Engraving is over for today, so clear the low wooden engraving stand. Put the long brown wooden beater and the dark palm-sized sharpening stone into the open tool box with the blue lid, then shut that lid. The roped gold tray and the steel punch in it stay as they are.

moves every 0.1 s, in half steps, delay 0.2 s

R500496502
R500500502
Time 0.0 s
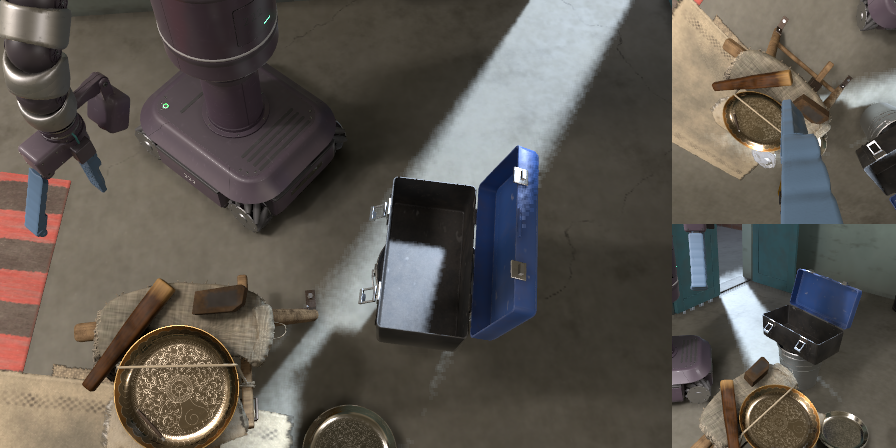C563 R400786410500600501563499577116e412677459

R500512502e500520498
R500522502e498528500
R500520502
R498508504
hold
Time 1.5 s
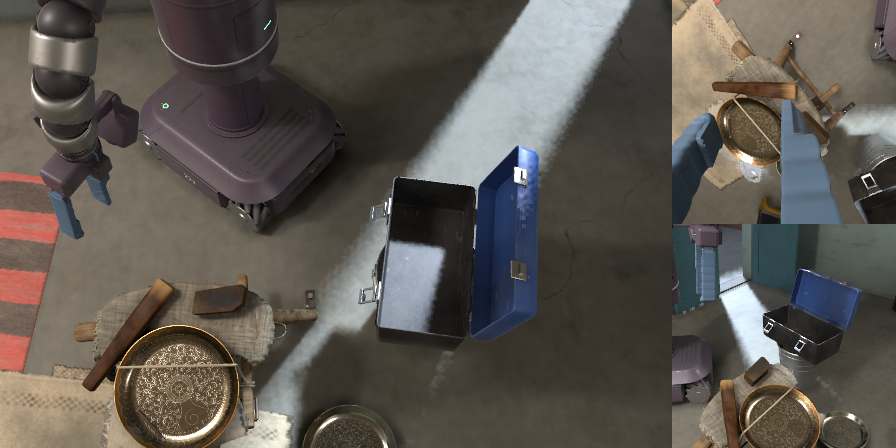C563 R399796408489599503546503589066e418685455

R499530490503468516500
R499532488503466516500
R499534488503466516500
R499536488503468516500
R499536486501468516500
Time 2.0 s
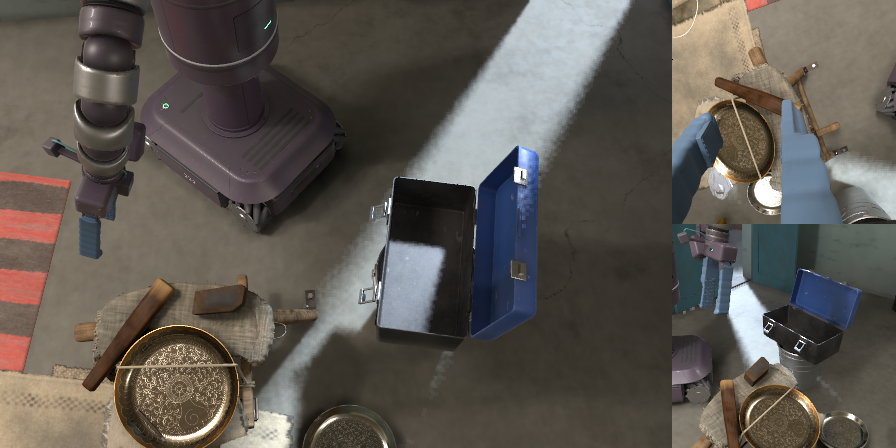C563 R398806404472596501515503599066e427693450

R499538486501466514500
R497538486503466514500
R497542488503466514500
R499542484501466512500
R501544482501464512500
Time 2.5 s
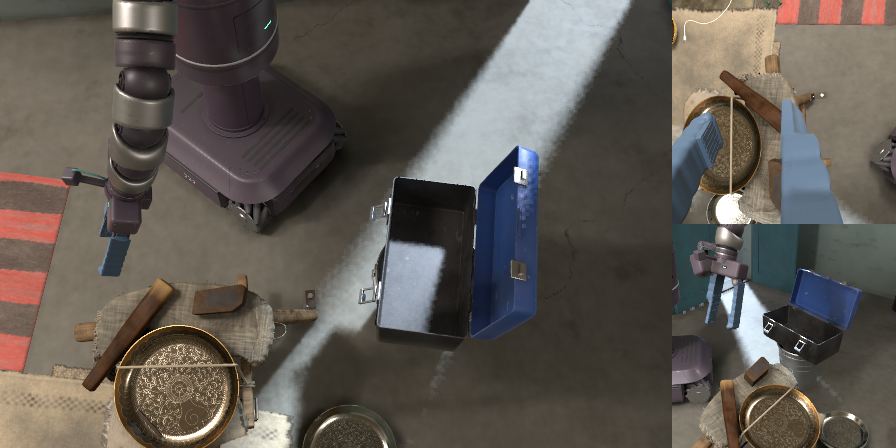C563 R398818400459591494483499598066e436702446

R499546484503464512500
R501550484503464510500
R501552484501466510500
R501554482501466510500
R499556482501464508500
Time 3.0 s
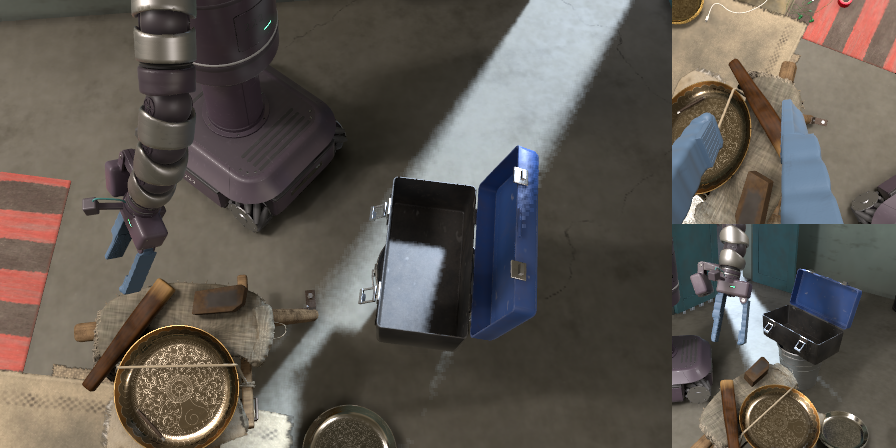C563 R398832395453587482452492587066e440714444

R501560482504464506500
R501560482504464506500
R501552484502470506500
R501542490500478502500
R503520492498486500500
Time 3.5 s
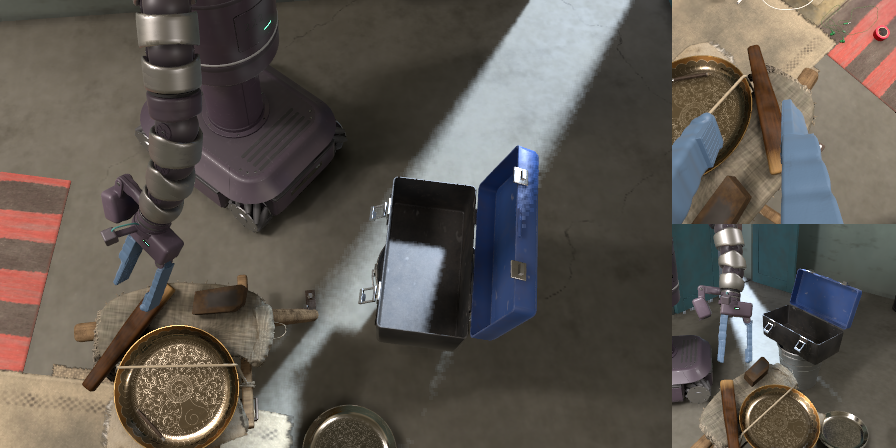C563 R398849389454584470427484566066e440730444

hold
hold
R498496502500500500500
R498496502
hold
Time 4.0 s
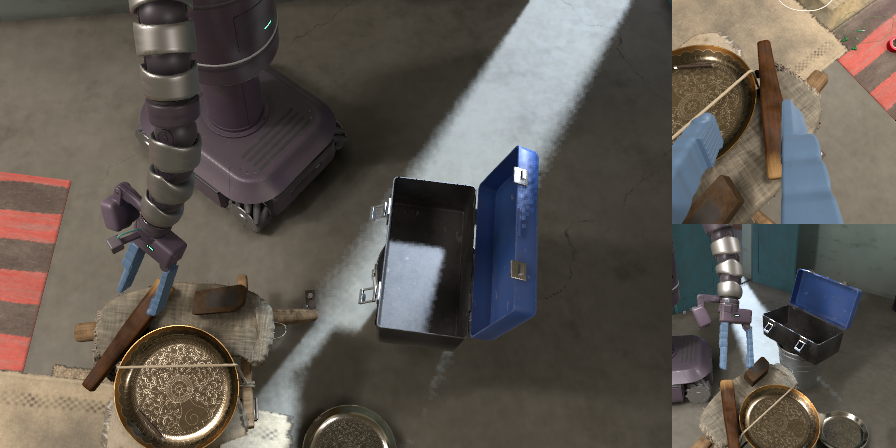C563 R398853388456583466422483560066e437736445

hold
hold
R500494502
R500492502
hold
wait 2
